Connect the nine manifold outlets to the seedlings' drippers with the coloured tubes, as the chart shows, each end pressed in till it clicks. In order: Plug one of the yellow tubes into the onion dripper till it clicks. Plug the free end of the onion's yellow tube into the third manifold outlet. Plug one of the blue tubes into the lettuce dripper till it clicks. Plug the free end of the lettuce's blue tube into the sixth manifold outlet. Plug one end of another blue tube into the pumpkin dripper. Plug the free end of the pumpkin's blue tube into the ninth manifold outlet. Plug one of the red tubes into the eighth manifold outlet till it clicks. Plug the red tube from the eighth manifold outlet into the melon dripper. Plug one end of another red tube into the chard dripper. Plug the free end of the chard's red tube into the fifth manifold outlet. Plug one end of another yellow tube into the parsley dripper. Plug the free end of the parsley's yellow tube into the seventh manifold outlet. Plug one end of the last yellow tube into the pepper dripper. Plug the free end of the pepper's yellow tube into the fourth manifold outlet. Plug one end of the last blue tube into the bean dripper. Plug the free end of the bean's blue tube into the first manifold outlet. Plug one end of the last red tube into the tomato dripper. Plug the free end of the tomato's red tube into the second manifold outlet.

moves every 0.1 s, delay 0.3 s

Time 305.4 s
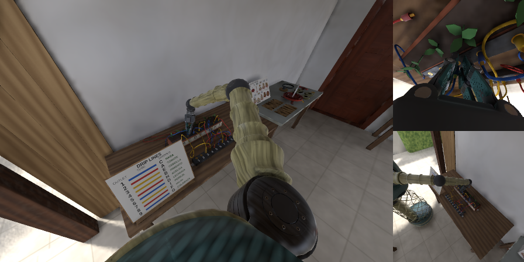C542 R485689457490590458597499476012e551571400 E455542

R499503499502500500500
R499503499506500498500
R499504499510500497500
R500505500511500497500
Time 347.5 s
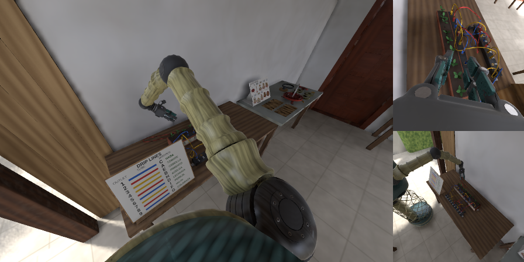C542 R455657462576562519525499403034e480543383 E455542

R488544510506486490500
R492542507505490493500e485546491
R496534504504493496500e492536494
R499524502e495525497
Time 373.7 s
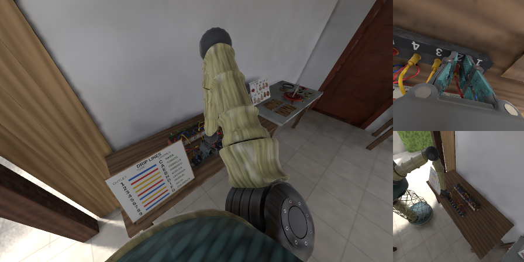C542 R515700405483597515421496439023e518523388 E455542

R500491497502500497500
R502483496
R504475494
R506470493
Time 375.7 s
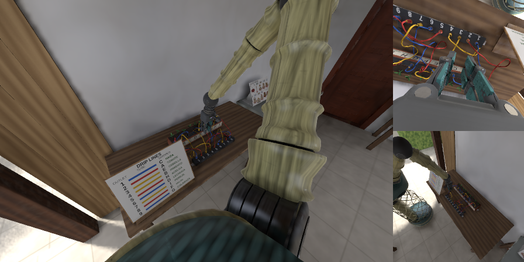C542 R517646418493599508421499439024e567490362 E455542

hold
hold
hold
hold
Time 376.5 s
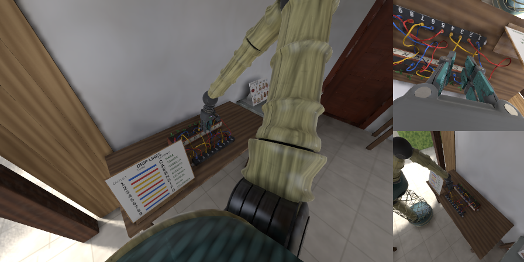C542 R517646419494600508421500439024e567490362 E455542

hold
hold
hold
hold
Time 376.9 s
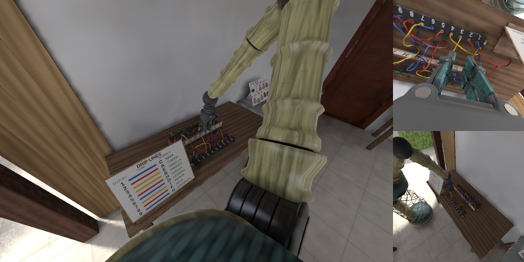C542 R517646419494600508421500439024e567490362 E455542

done
